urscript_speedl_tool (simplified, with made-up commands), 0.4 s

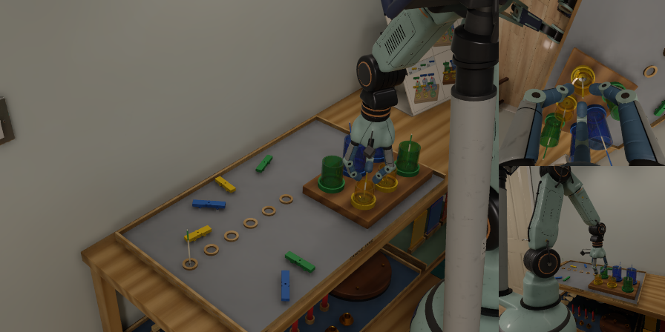R 256 828 1132, 0 100 0, -71 0 70, 28, tips 0 -22 147, 19 11 147, -19 11 146. Base. Camera 948, 0 58 81, 100 1 0

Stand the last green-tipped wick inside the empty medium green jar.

speedl(in_tool([0.137, 0.054, -0.105, 0.00, 0.00, 0.00]), a=5)
rq_move(205)
set_thumb([0.000, 0.000, 0.000])
set_index([0.000, 0.000, 0.000])
set_middle([0.000, 0.000, 0.000])
set_base([0.000, 0.000, 0.000])
